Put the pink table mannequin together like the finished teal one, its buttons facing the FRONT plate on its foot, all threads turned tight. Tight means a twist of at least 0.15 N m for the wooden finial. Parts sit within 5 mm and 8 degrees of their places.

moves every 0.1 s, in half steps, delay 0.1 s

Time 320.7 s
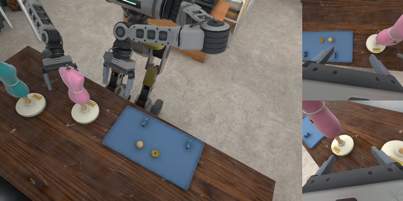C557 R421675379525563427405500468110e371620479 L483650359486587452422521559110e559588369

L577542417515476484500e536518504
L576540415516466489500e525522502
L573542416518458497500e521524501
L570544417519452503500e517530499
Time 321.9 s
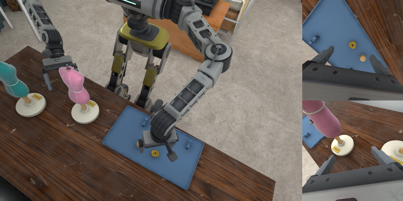C557 R421675379525563427405500468110e371620479 L523679313501600500402501478110e567607367

hold
L500500500
L500504500500500500460
L499526502500500500460
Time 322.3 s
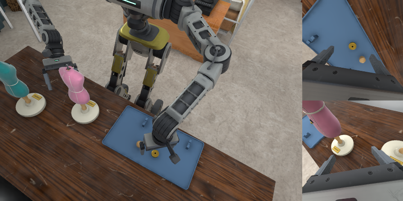C557 R421675379525563427405500468110e371620479 L523679312500600501403500476110e567607367

L498548503500500500460
L499560502498500499486
L500560500
L499550502
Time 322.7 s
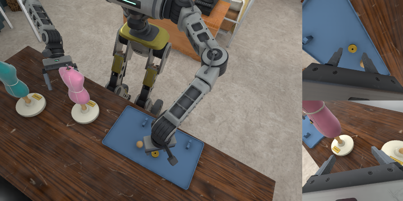C557 R421675379525563427405500468110e371620479 L523688313500600500403500476060e566611367

L499536502
L500520500
hold
hold
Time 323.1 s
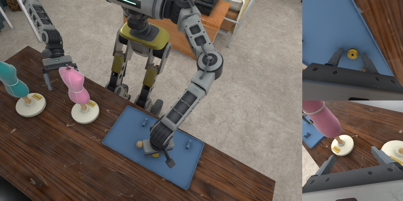C557 R421675379525563427405500468110e371620479 L523696313500600500403500476060e564615367

L500502500500500500460
L500502500500500500460
L500502500500500500460
L500502500500500500469
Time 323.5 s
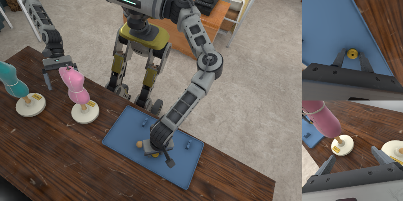C557 R421675379525563427405500468110e371620479 L523696313500600500403500476031e564615367

hold
hold
L500472500
L496440502
Re500500500 L483410508e512452503
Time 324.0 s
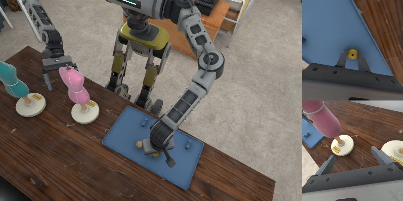C557 R421675379525563427405500468110e371620479 L523692313500600500403500476031e564614367

L469396518502498501500e504446500
L454396527502496501500
L441404536501494498500
L431410541501494498500
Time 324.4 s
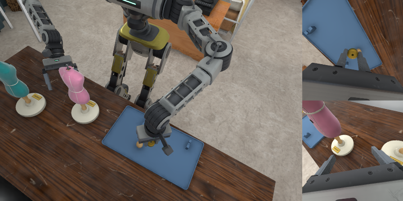C557 R421675379525563427405500468110e371620479 L515671318500600500403500474031e566604367

L425416542500494500500
L423420543500494500500
L420422546500494500500
L418426547502494501500
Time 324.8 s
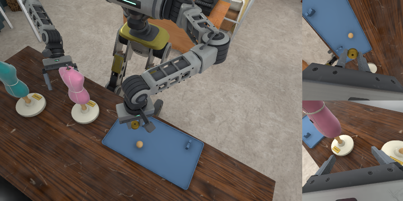C557 R421675379525563427405500468110e371620479 L501654326500600500405500470031e560595367

L418428547502494501500e443458504
L417430549500494500500
L415432550500494500500
L414436549500494500500
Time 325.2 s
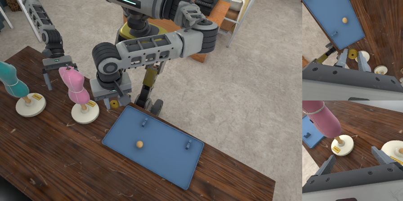C557 R421675379525563427405500468110e371620479 L480636338500600500406500465031e547586368

L413438551500494500500
L410438551499492502500
L410442551499492502500
L414450549500494500500
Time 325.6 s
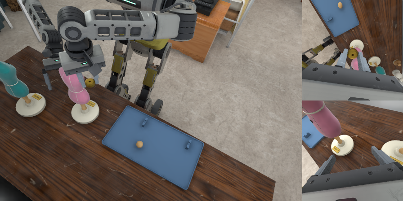C557 R421675379525563427405500468110e371620479 L461622349500600500408500460031e530580372

L420458546500496500500
L436472537500496500500
L454486527
L477496514
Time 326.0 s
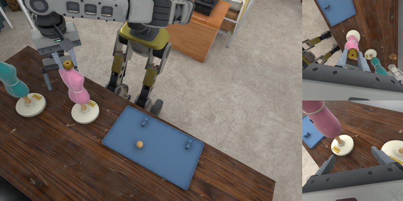C557 R421675379525563427405500468110e371620479 L445615359500600500410501457031e512577380

hold
hold
hold
hold
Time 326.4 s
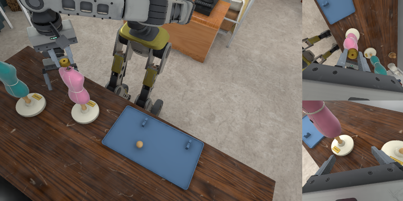C557 R421675379525563427405500468110e371620479 L443614360500600500410500457031e509577381

L499502502
L498504506
L497504508
L497504508
L497504508
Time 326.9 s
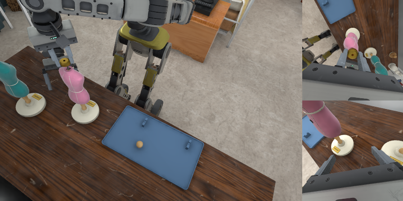C557 R421675379525563427405500468110e371620479 L443615361500600500410500457031e510577381

L496504509
L496504509
L496506509e502494504
L498506506
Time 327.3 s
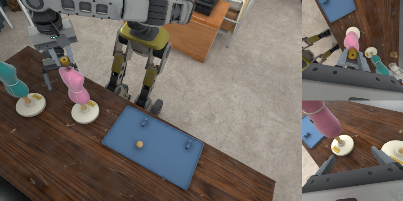C557 R421675379525563427405500468110e371620479 L442616363500600500410500457031e510577381

L500506504
L501508503
L500510500
L500510500
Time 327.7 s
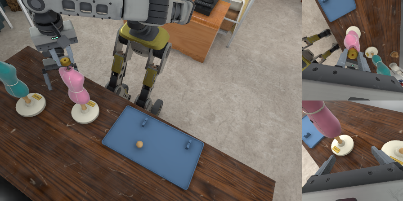C557 R421675379525563427405500468110e371620479 L442618364500600500410500457031e510576381

L500510500
L500510500
L500510500
L500510500
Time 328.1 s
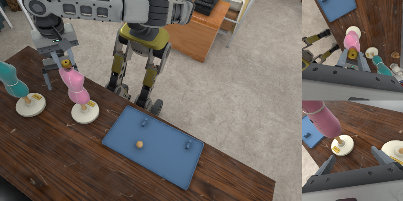C557 R421675379525563427405500468110e371620479 L442620364500600500410500457031e511577380

L500510500
L500510500
L500510500
L500510500
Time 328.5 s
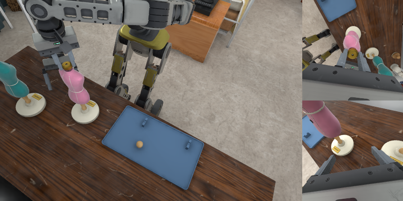C557 R421675379525563427405500468110e371620479 L442622364500600500410500457031e511578380

L500510500
L500510500
L500510500
L500506500
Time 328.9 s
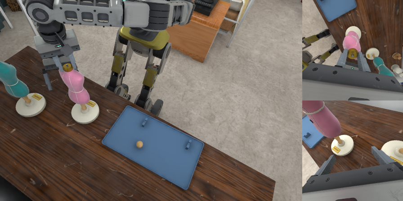C557 R421675379525563427405500468110e371620479 L442625364500600500410500457031e511579379

hold
L500504500
hold
L500500500
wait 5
L500500500500500500520
hold
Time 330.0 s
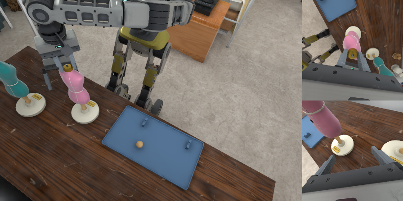C557 R421675379525563427405500468110e371620479 L442625364500600500410500457031e511579379

hold
hold
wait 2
L500472500500500500506
L503444499499498502500
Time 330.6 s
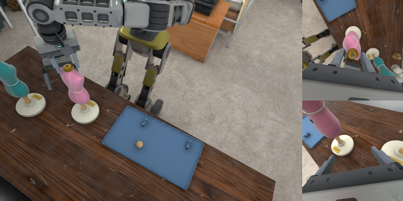C557 R421675379525563427405500468110e371620479 L442625364500600500410500457051e511579379

L516444498500490504500
L533462490499480509500
L554496471499460516500
L574530455501442520500
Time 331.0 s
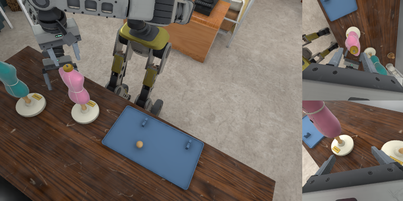C557 R421675379525563427405500468110e371620479 L445615363497600499414497450057e516574379

L584554447504434519500
L582566446508430517500
L580570446510430514500e597528482
L579574444511430509500e582526491
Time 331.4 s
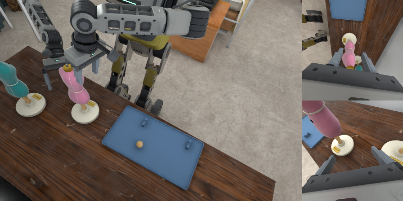C557 R421675379525563427405500468110e371620479 L462625352483598497448488415057e541578371

L578574445514430504500
L578576445514430500500
L578580445514430497500
L577582447513430494500
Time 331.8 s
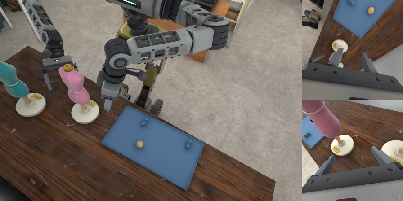C557 R421675379525563427405500468110e371620479 L480641340481598496499496400057e557585369

L574584448512432489500
L573586449511432486500
L569588452508436484500e494528491
L563586457506444483500e485528490
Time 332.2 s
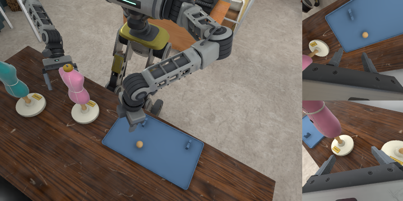C557 R421675379525563427405500468110e371620479 L496660328489599498550503413057e562592368

L543572470504462486500e484528492
L525552483503478492500e487522494
L510526492499490497500
L502508497
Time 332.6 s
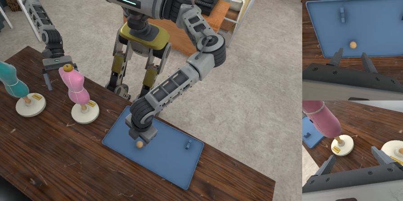C557 R421675379525563427405500468110e371620479 L506676321500600500574501433057e558598366

hold
L500500500
L500504500
L500524504
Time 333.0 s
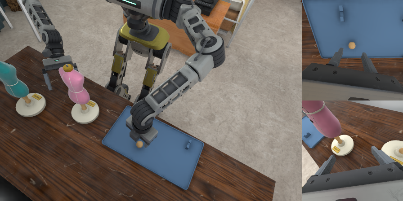C557 R421675379525563427405500468110e371620479 L507677321500600500575500434057e558599366

L498546506
L498560503
L499562502
L500552500
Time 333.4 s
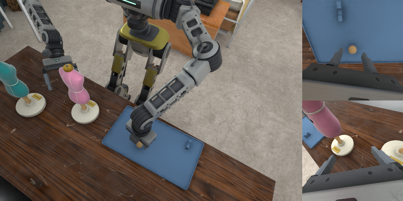C557 R421675379525563427405500468110e371620479 L506688322500600500575500434057e557603365

L500538500
L500520500
hold
hold
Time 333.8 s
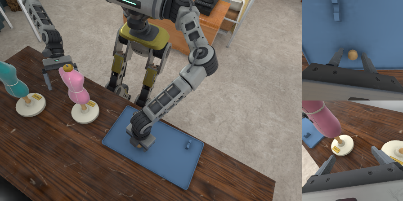C557 R421675379525563427405500468110e371620479 L506694322500600500575500434057e555608365

L500500500500500500460
L500500500500500500460
L500500500500500500461
hold
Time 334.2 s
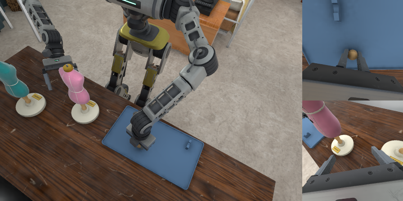C557 R421675379525563427405500468110e371620479 L506694322500600500575500434027e555608365

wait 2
L500472500
L496442502500496500500
L482418510500478500500
L467408522500458500500e496440507
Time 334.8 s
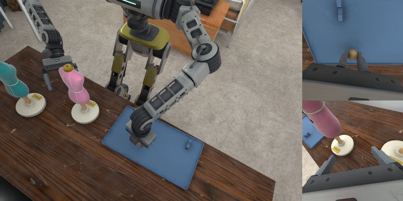C557 R421675379525563427405500468110e371620479 L506686322500600499577500437027e557604365

L454402530500444500500e484438506
L448404533501436498500
L444408535503434499500
L441410536502432501500
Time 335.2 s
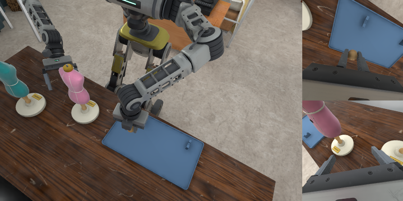C557 R421675379525563427405500468110e371620479 L497667328500600499595500469027e554592367

L441412536500432500500
L441414536500432500500
L438416537500430500500
L437416538500430500500e449450524
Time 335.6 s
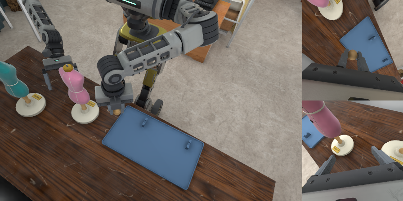C557 R421675379525563427405500468110e371620479 L482645337500600499596500526027e547581370

L435418539502432501500e444450528
L434420541502432501500
L431424544500432500500
L429426544500432500500
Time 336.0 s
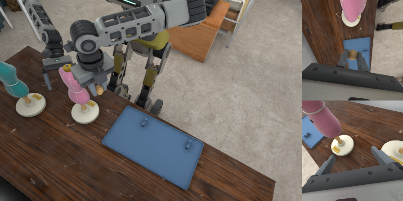C557 R421675379525563427405500468110e371620479 L468627346500600500570500571027e535570376

L423432546500434500500
L419440548500436500500
L421454549500444500500
L426472545500456500500
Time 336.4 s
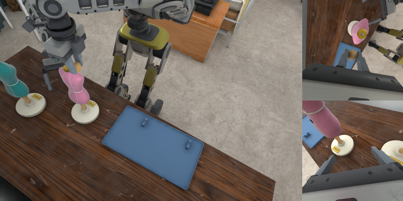C557 R421675379525563427405500468110e371620479 L451613356501600500528500596027e518565384

L441492536500472500500
L458506525500486500500
L478506512
hold
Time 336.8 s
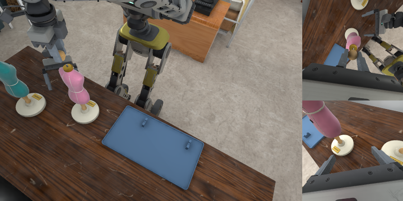C557 R421675379525563427405500468110e371620479 L439612363501600500510500599027e505567391

hold
hold
hold
L500502500
L504504500
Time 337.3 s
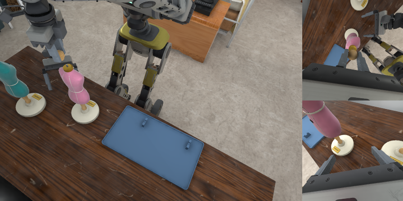C557 R421675379525563427405500468110e371620479 L439612363501600500510500599027e504568392

L506506502
L506506502
L506508502
L507508500
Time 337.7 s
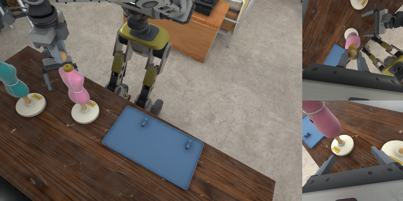C557 R421675379525563427405500468110e371620479 L440613364501600500510500599027e506567391

L506508499
L504508500
L504508500
L503508499
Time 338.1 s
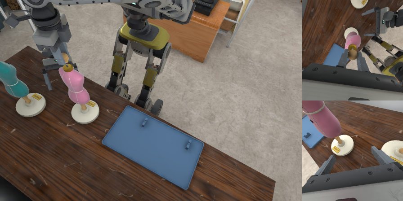C557 R421675379525563427405500468110e371620479 L441615364501600500510500599027e508566390

L500510500
L500512500
L500512500
L500510500
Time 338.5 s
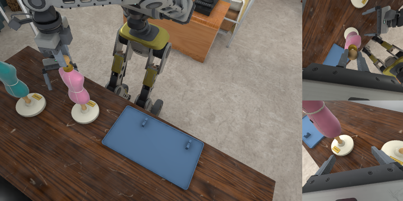C557 R421675379525563427405500468110e371620479 L442617364501600500510500599027e509567389

L500510500
L500510500
L500510500
hold
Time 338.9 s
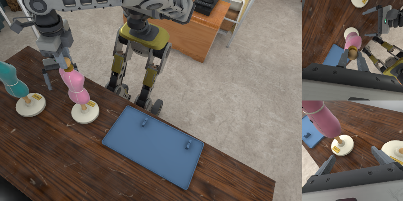C557 R421675379525563427405500468110e371620479 L442619364501600500510500599027e509567388

L501502503502500501500
hold
hold
R519514486509502504460 L500502500502524501500
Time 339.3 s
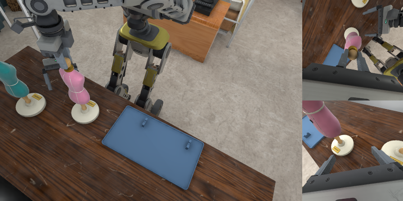C557 R421675379525563427405500468110e371620479 L442619364500600499510501599027e509567388

R536526471517504506460 L500502500502552501500
R540530464518504505460 L499502497502580501500
R531528470514504504460 L499502497502600501500
R518518483508502503460 L499502497500610500500
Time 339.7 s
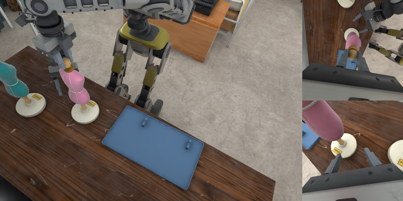C557 R428680373521572434405500470056e373622468 L442619363500600500553500585027e510568387

R506506494503500502472 L500502496500614500500
L500502496500614500500e503510492
L500502496499612502500
L499502497499612502500
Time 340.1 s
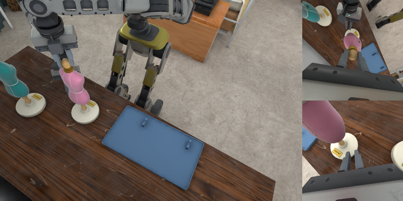C557 R429681372520574435404500471013e375623463 L442620363500600501599500516027e510571384

L499502497499614502500
L498502496499614502500
L498502496499614502500
L499502497502612501500
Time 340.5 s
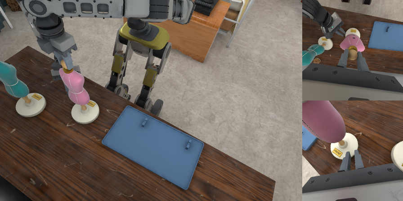C557 R429681372520574435404500471013e375623463 L442620362500600500576500435026e511574382

L499502497502612501500
L499502497502614501500
L498502499502614501500
L500502500499612502500
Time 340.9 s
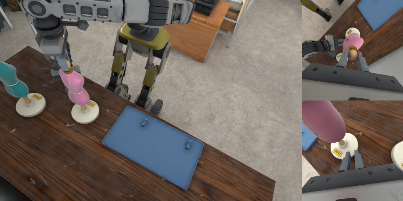C557 R429681372520574435404500471013e375623463 L442620362500600500501500400026e510577380

L500502500499612502500e502504497
L500502500500614500500
L498502499500614500500
L498502499500612500500
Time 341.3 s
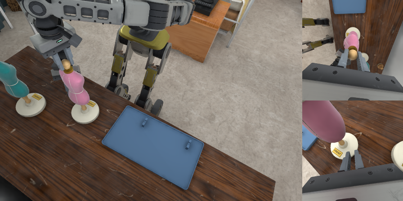C557 R429681372520574435404500471013e375623463 L442620362500600500425500434026e511579380

L500502500500612500500
L500502500499614502500
L498502499499614502500
L498502499500614500500
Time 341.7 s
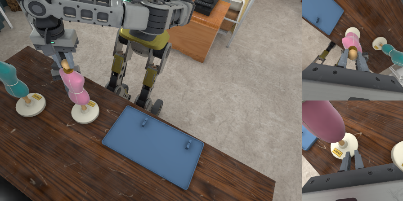C557 R429681372520574435404500471013e375623463 L442620362500600500401500513026e510581379

L499502502500610500500
L500502500502588501500
L500502500502564501500
L497502501502534501500
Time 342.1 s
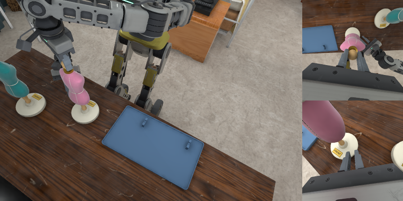C557 R429681372520574435404500471013e375623463 L442620362500600500435500576026e510583378

L499502502500512500500
hold
hold
L500502500502498501520
